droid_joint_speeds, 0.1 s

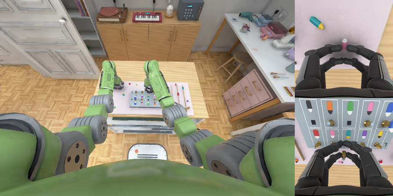R joints -21 17 33 51 136 125 65, 563 -12 84, 2 0 -100, -4 100 0, 0, tips 18 -7 146, 18 6 146, -18 12 147, -18 -13 147. L joints 8 34 13 42 148 105 45, 627 271 18, 3 -1 -100, 7 100 0, 8, tips 18 13 131, 18 -11 131, -18 -6 130, -18 6 130. Torso joints 781. Base. Camera 100 3 790, 48 1 -88, 2 -100 0

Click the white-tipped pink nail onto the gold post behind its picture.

[0.32, 0.81, -0.65, -0.62, 0.28, -0.54, 0.01, 1.00, 0.000, 0.000, 0.000, 0.000, 0.000, 0.000, 0.000, 0.000, 0.000, 0.000, 0.000, 0.000, 0.00, -0.01, 0.01, 0.01, 0.00, 0.01, -0.01, 1.00, 0.000, 0.000, 0.000, 0.000, 0.000, 0.000, 0.000, 0.000, 0.000, 0.000, 0.000, 0.000, -0.001, 0.000, 0.000, 0.00]
